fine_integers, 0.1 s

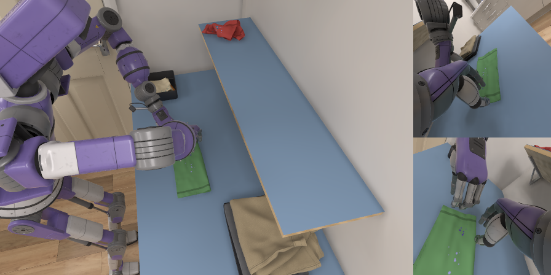R 495 71 837, 17 3 -98, 31 95 9, 30, tips 15 24 124, 21 69 125, 4 69 125, -13 70 122. L 410 141 827, 20 -4 -98, -37 92 -11, 30, tips 15 -24 125, 21 -69 125, 4 -69 125, -12 -70 122. Base. Camera 416 -625 1700, 13 64 -76, 97 -23 -3
49479,7138,83654,4734,29374,902,3025,1491,2417,12398,2104,6936,12527,388,6948,12535,-1289,7029,12180,41033,14060,82739,-5654,28925,-1136,2974,1481,-2433,12475,2102,-6920,12512,386,-6892,12546,-1239,-6963,12197,0,0,0

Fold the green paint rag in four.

50006,9608,82555,2889,29543,676,3030,1502,2398,12400,2102,6941,12525,390,6953,12531,-1287,7034,12177,41324,13740,81940,-3571,29172,-985,2965,1495,-2428,12473,2100,-6925,12510,388,-6897,12542,-1237,-6968,12193,-7,-21,0
